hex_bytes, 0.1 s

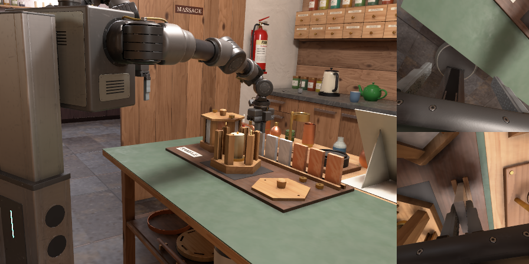R 268 351 1440, 0 100 0, 84 0 55, 14. L -233 176 1302, 0 100 0, 85 0 -52, 110. Base. Camera 1252, 1 23 97, 100 -3 0

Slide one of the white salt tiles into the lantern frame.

800800800800800800FFF800800800800800800000800800800
